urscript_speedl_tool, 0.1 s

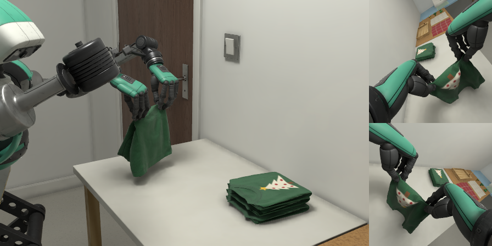R -139 371 1250, 7 99 13, 97 -4 -23, 2, tips 18 36 125, 22 53 126, 4 53 125, -13 47 122, -28 49 110. L -76 371 1354, -8 99 -13, -72 3 69, 2, tips 13 -34 125, 21 -51 126, 3 -52 126, -13 -48 122, -28 -49 109. Base. Camera 593, 0 30 95, 100 -1 0

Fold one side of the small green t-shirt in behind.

speedl(in_tool([-0.068, 0.075, -0.005, 0.07, 0.02, -0.47]), a=5) # right
rq_move(255) # right
set_thumb([0.000, 0.000, 0.000]) # right
set_index([0.000, 0.000, 0.000]) # right
set_middle([0.000, 0.000, 0.000]) # right
set_ring([0.000, 0.000, 0.000]) # right
set_little([0.000, 0.000, 0.000]) # right
speedl(in_tool([0.034, -0.041, 0.001, 0.06, 0.00, -0.44]), a=5) # left
rq_move(255) # left
set_thumb([0.000, 0.000, 0.000]) # left
set_index([0.000, 0.000, 0.000]) # left
set_middle([0.000, 0.000, 0.000]) # left
set_ring([0.000, 0.000, 0.000]) # left
set_little([0.000, 0.000, 0.000]) # left
set_base([0.000, 0.000, 0.00])
